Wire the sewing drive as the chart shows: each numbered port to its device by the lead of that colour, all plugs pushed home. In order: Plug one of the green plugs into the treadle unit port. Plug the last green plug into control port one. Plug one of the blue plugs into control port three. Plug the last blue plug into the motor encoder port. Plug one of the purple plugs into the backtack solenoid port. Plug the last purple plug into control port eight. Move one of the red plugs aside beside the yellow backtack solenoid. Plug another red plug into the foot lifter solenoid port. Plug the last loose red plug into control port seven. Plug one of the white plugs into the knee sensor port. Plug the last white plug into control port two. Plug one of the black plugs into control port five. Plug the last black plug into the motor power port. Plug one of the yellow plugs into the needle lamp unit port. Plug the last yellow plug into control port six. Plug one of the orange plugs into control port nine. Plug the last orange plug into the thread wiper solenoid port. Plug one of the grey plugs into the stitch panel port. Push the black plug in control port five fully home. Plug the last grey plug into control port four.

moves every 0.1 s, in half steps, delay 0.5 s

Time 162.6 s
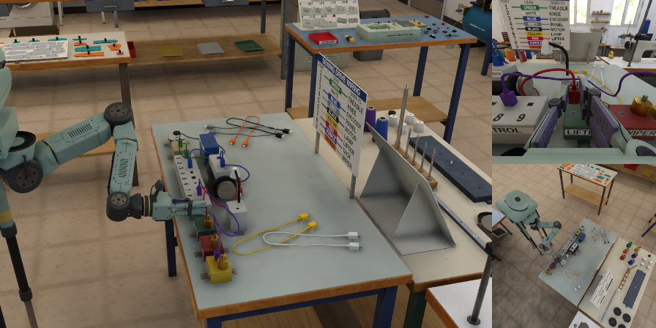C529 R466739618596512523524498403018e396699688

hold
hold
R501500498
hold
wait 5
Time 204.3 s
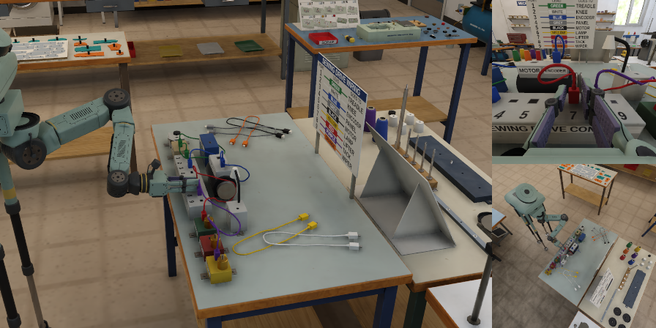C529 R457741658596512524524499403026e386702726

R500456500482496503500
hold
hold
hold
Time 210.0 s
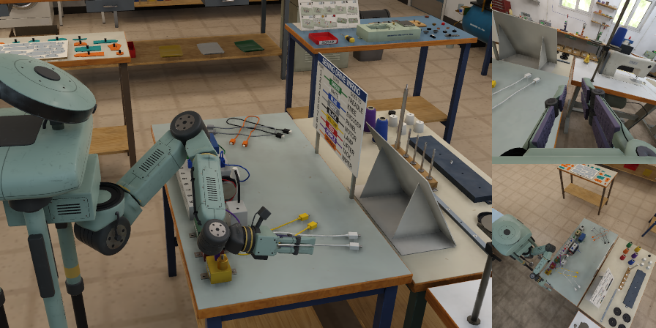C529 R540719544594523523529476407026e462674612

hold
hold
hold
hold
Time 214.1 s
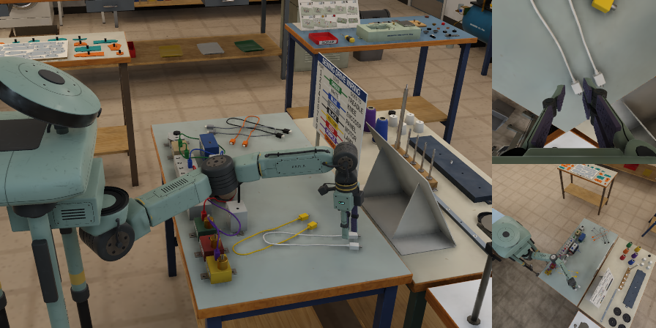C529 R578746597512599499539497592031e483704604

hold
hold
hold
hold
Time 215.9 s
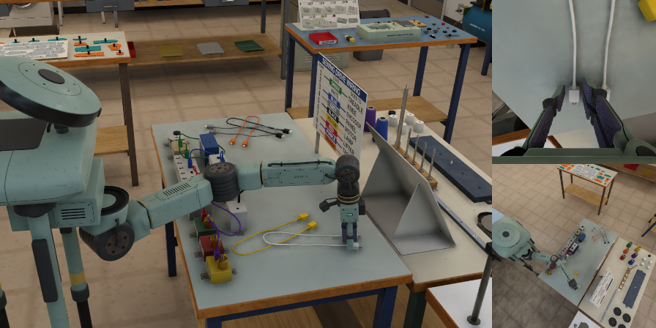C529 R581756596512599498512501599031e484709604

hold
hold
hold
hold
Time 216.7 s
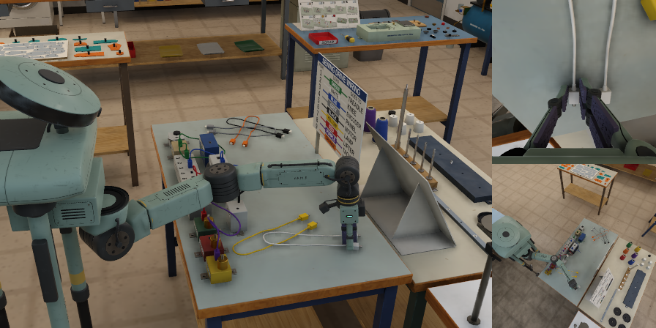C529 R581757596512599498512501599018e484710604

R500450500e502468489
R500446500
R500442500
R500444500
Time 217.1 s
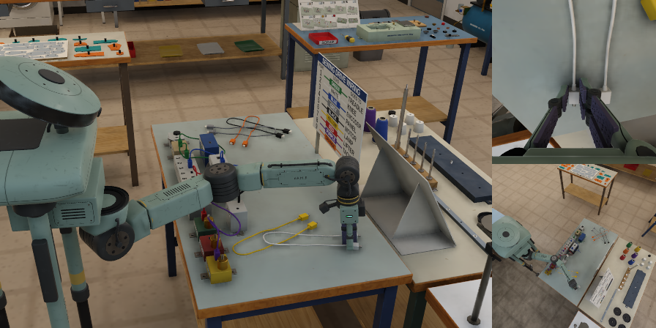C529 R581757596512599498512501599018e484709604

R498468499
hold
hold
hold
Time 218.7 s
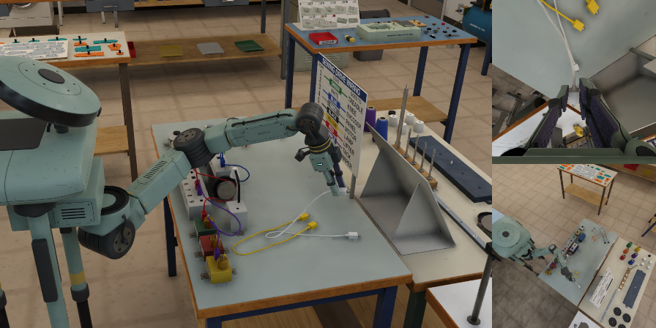C529 R566711605540591506537477590018e463690620

R454408528523522481500e442482514
R457410527525520483500e446484511
R456410529528520482500e450486509
R454406528528520482500e452486505
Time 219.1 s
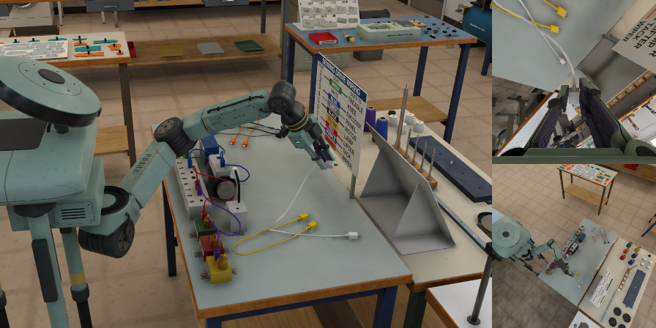C529 R557692611556582511547458577018e448685627

R455406531528520485500e456486503
R457406532528518485500
R460404534531518484500e485502505
R462404538531516484500e493502503
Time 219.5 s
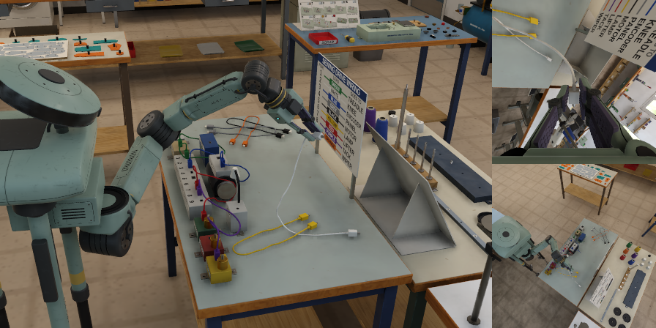C529 R547672617569571515551438559018e436681630

R470408545530514486500e490490496
R477404552532514487500e492480490
R498412560533512488500e506478487
R522424568536512487500e517482487
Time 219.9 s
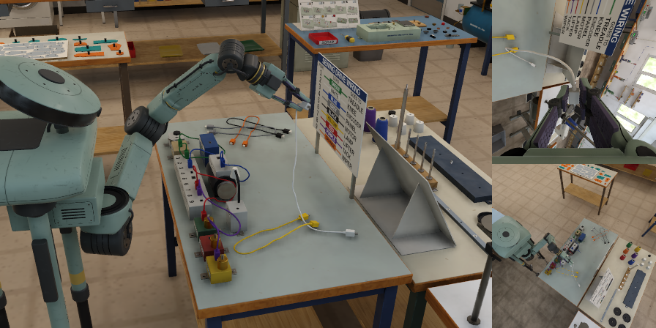C529 R537651623580558518550421536018e427678631

R546450573536510487500e532494490
R566474576533510488500e543504491
R576500578535508489500
R576524575534508491500
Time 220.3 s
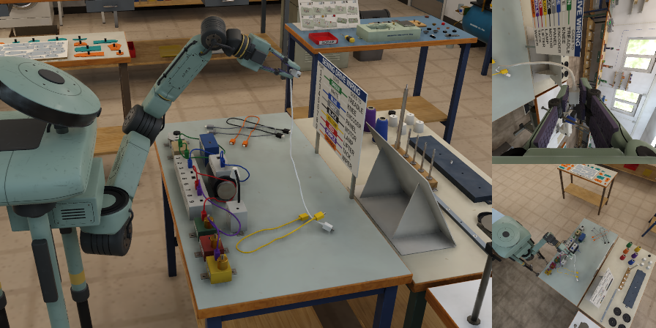C529 R532630634587545520544411511018e425676631

R566552569536508492500
R554574562535506493500
R541590551535506493500e491582537
R530598542534506495500e482586536
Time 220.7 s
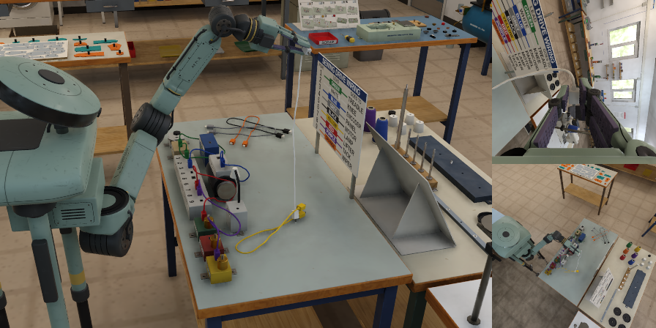C529 R542621649592533522537408485018e432673627

R524604536533506497500e483588532
R523606535532506498500e487584525
R522602533529506502500e488578516
R519596530528504504500e488564511
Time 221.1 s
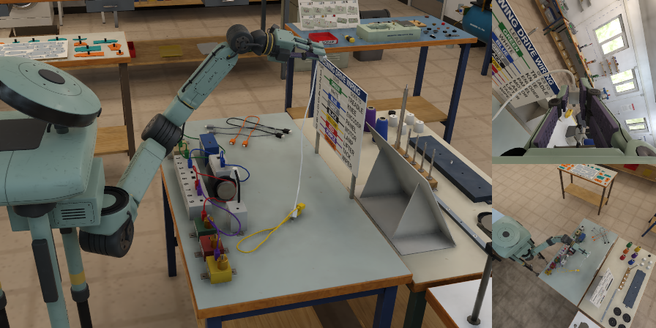C529 R555633663595522524530414460018e439684631

R510560518518502502500e496538507
R503522507
hold
hold
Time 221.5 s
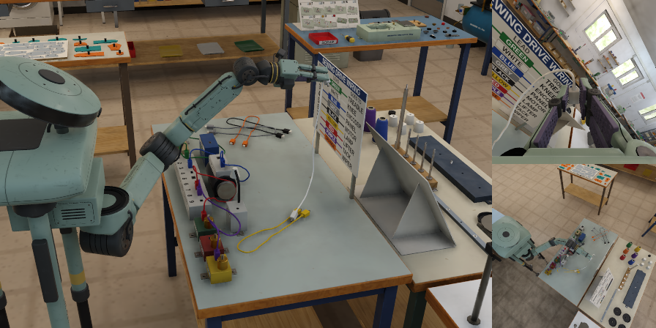C529 R561655671596514524526426438018e435702637

hold
hold
B498502500
B496506500
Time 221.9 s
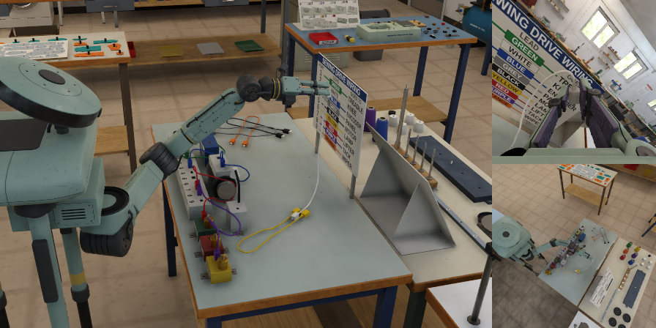C529 R563665675596512524526433430018e434711639

B494509500
B493512500
B491515500
B489519500
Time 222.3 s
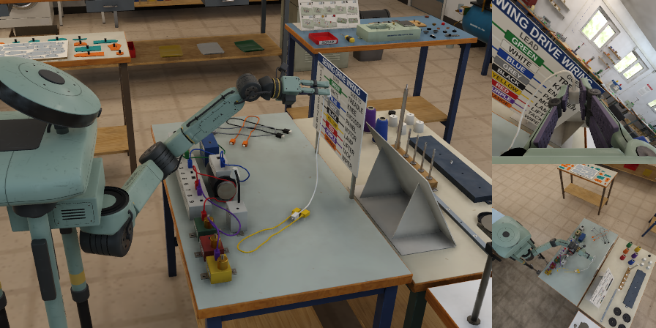C529 R563665675596512524526433431018e434711639

B486521501
B485523501
B483526500
B482529500
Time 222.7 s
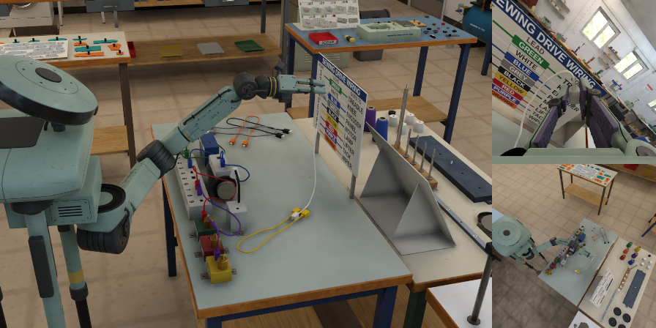C529 R560665678596512524526433431018e431711642

B480532501
B479533501
B478535500
B477537500
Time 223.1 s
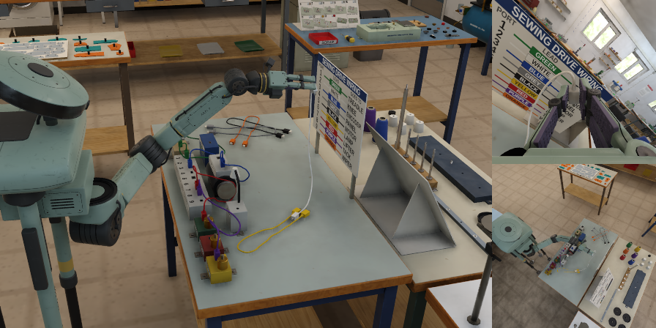C529 R552665687596512525526433431018e424711650

B475540501
B474541501
B473542501
B473543501
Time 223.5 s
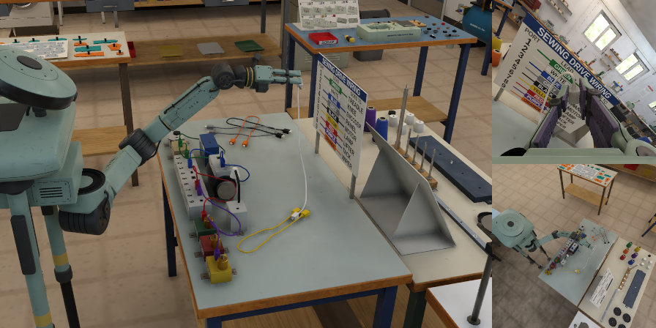C529 R541665700596512525526433431018e414711662

B472544501
B472545500
B471546500
B471546501
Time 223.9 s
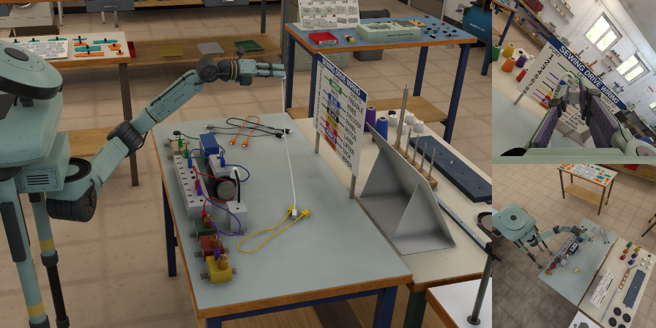C529 R528665716596512525526433431018e401711678

B472544501
B471545501
B472545501
B472544501
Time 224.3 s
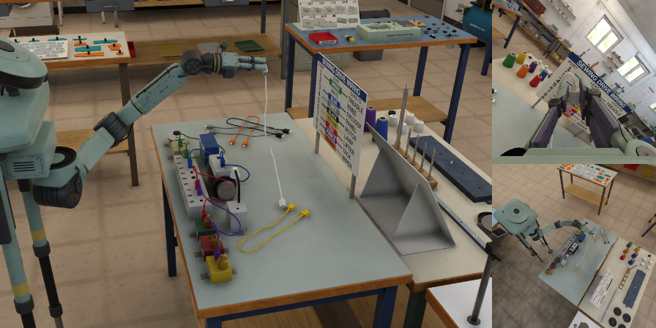C529 R513665734596512525527433431018e386711695

B473542500
B474541500
B475540501
B475540501
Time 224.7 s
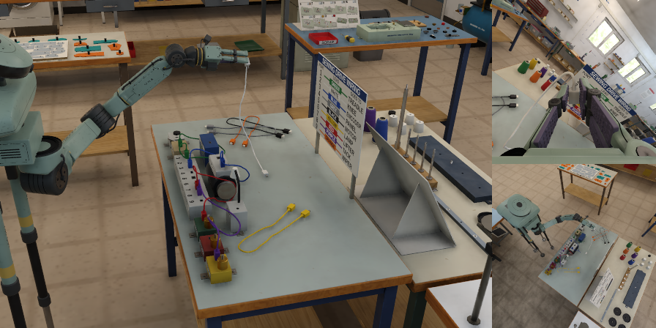C529 R497665752596512525527433431018e370711713

B477537501
B477536500
B479533500
B480531501
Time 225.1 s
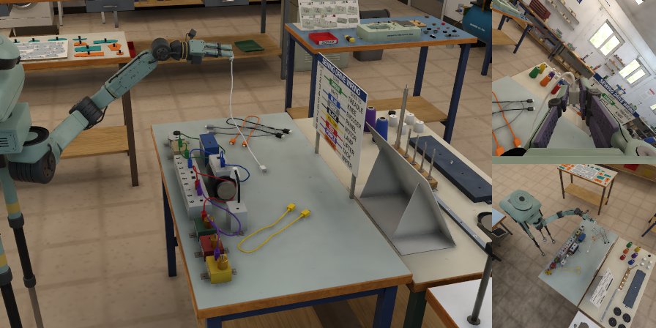C529 R483665769596512525527433431018e356711730

B482528501
B484526500
B486523500
B487520501
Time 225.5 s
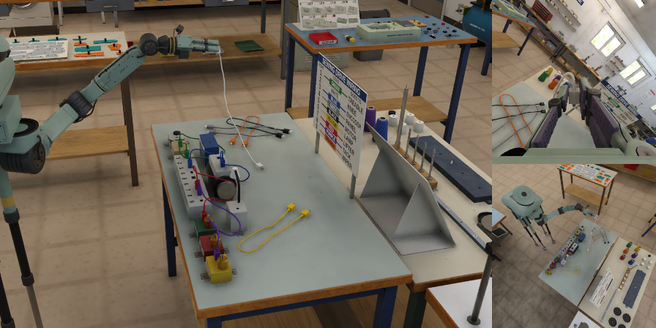C529 R470665784596512526527433431018e343711745

B489518501
B491515500
B493511500
B495508500
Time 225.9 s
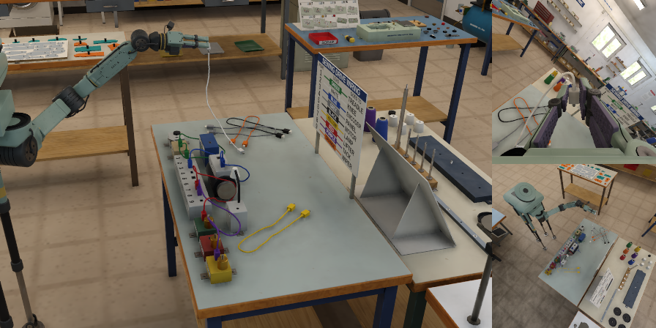C529 R460665795596512526527433431018e333711756

B497504500
hold
hold
hold
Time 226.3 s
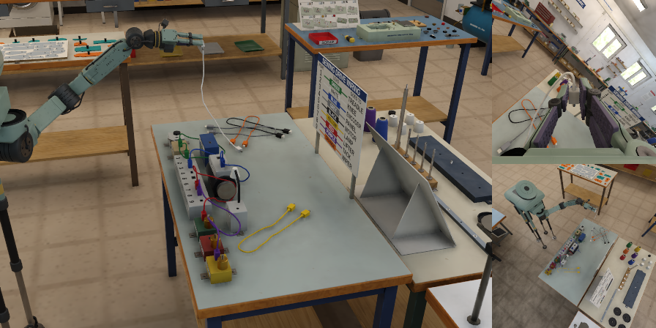C529 R455665802596512526527433431018e327711763

hold
hold
R489534479510502504500
R477566457520504505500
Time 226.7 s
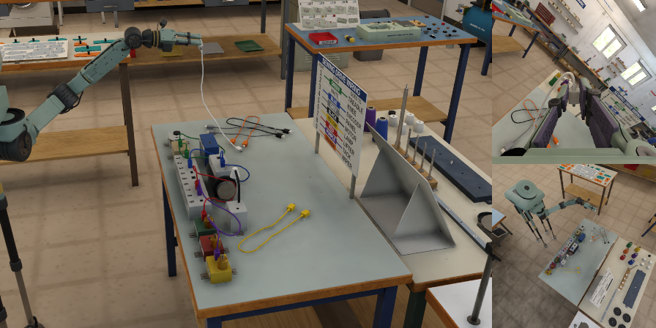C529 R453665803596512526527433431018e325711765

R471582452525504506500
R472580450524504508500
R475582449525504509500e450554502
R475582449525506509500e449550499
R474580451524506508500e451552495
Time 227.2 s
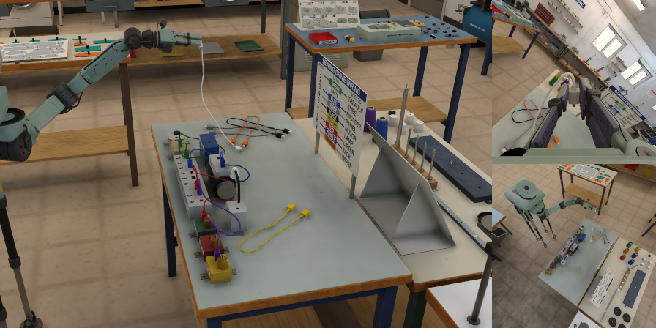C529 R453668801596513526528435429018e323713766

R473582448524504508500
R475580449524504508500
R475580449525506509500
R474578451524506508500
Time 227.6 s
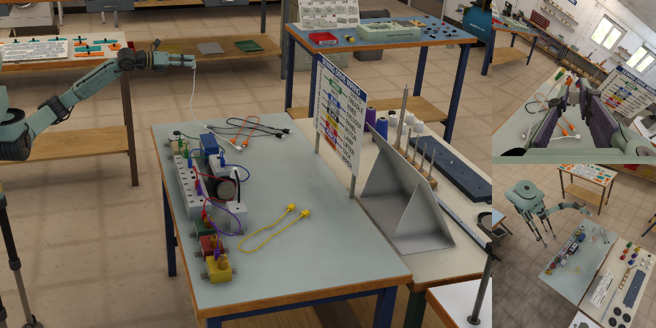C529 R446685791596512526529451418018e312727767

R472580450524504508500
R474582451525504506500
R475582454524504508500
R478584460519504507500
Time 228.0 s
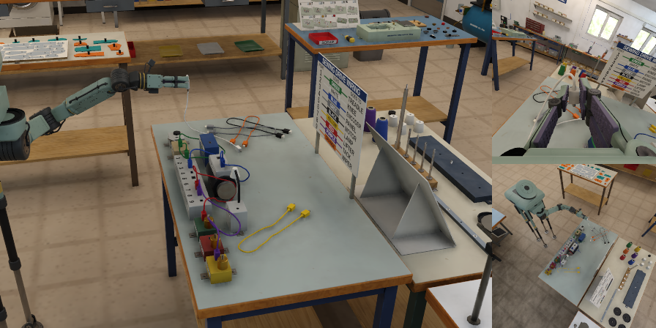C529 R440703780596512525528468409018e302739766

R484584469516502505500
R491566480510502504500
R498536492
R500516500
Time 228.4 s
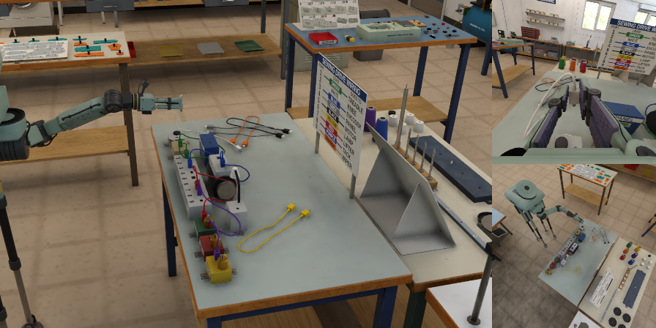C529 R434720769596512525526487404018e294751762

hold
hold
hold
hold
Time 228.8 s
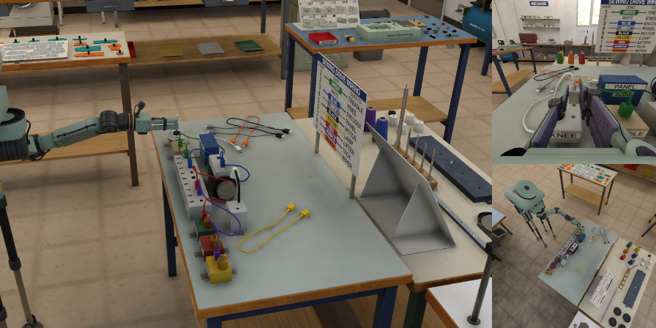C529 R431737762596512524525499403018e287762755

hold
hold
hold
R499508502
R499518502
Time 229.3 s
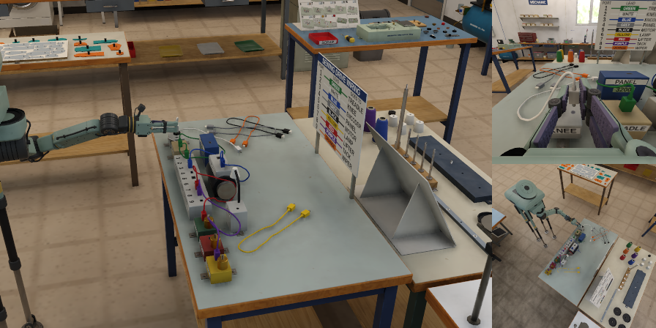C529 R431739762596513524524499403018e287762755

R499518502501500498500e498522487
R500516500
R500512500
R499508502
R499510502
R500514500
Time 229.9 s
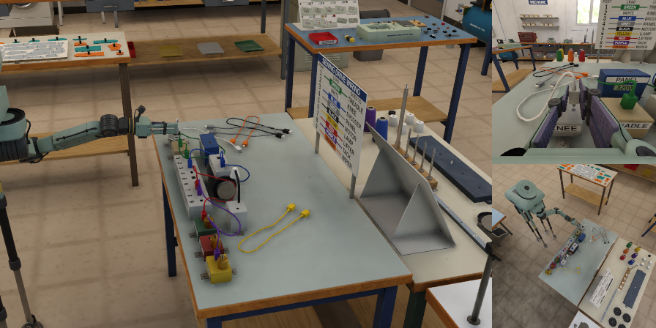C529 R430741762596512524524499403018e287763754

R502520501498500503500
R502524501499500506500
R502526501497500508500
R502530501496498510500
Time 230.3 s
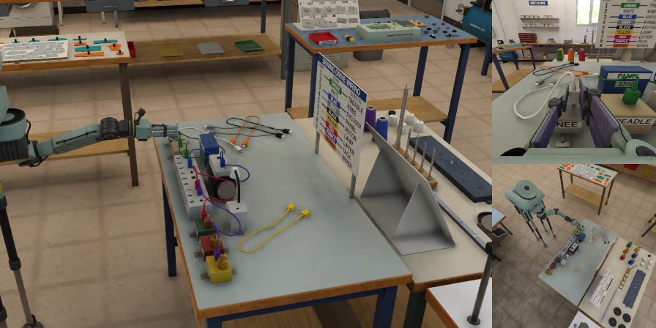C529 R430743763596512524524500403018e286766753

hold
hold
R500512500498500503500
R500502500500500500500
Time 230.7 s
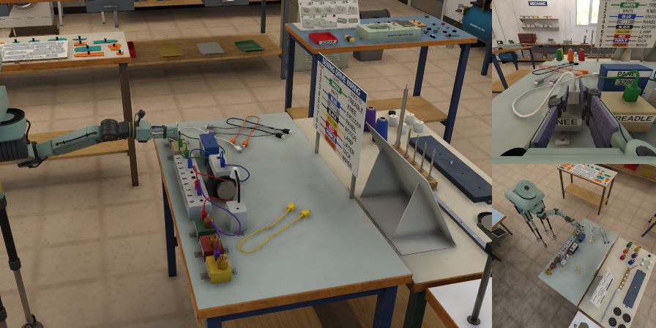C529 R430745762596511524524500403018e286767752

R500498500
hold
hold
hold
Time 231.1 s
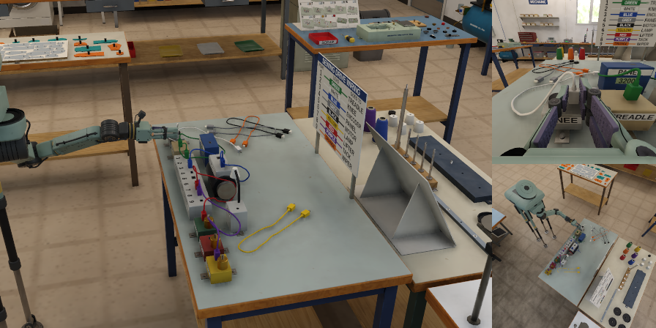C529 R430746763596512524524499403018e286767752

R500498500501500498510
R500500500501500498508
hold
hold
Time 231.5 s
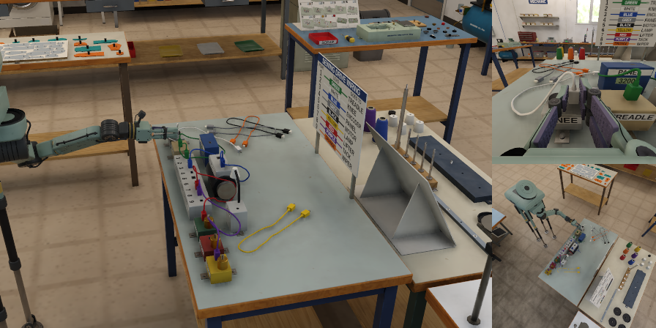C529 R430746763596513524524499403018e286767752

hold
hold
hold
R474472493497500501500
R451442488493500503500e465464511
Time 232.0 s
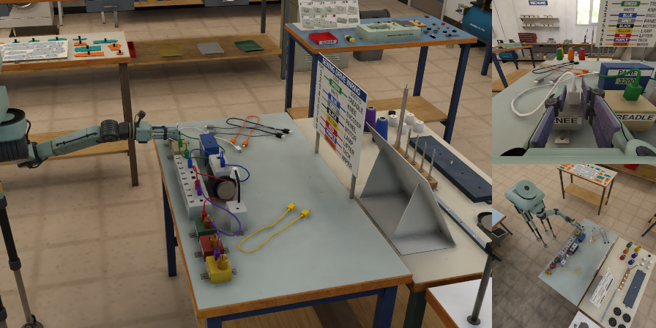C529 R430745763596512524524500403026e286767752

R460424492486498508500e482440529
R486418496477496511500
R499424497471496513500
R501428498471494513500
R498456499481496507500
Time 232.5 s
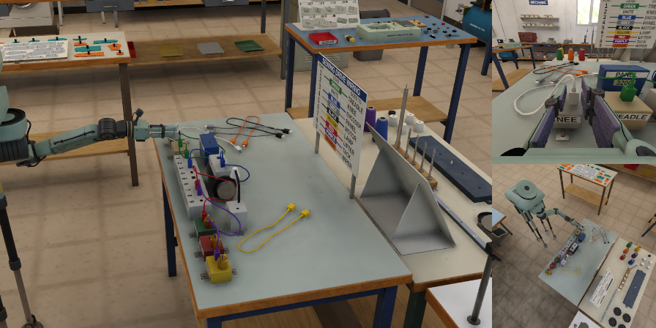C529 R427741762596512524525498403026e284766752

R500486500
hold
R500500500500500500500
hold
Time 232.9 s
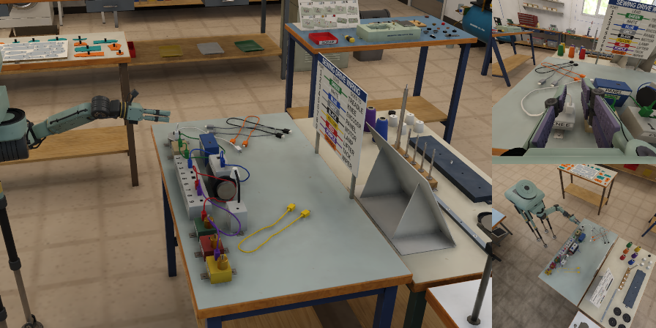C529 R423725761594525524528484405026e284751760

R500500500
B502503500
B506509500
B511516500
B515522501
B519527501
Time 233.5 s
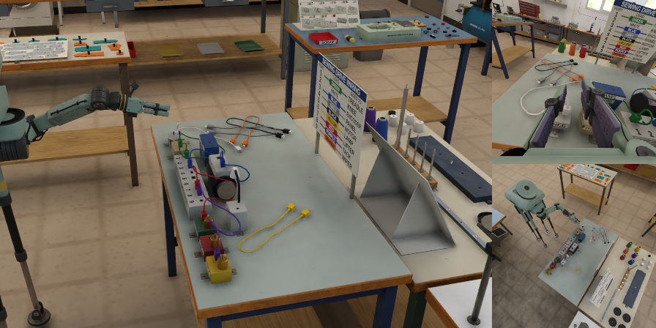C529 R423721761593528523530479407026e287744763

B522532501
B524535500
B527539500
B528541501
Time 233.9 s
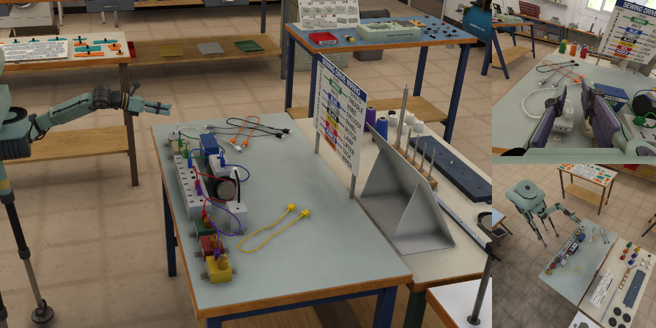C529 R425721764593528523530479407026e288744767

B528542501
B527540501
B527539501
B525537501
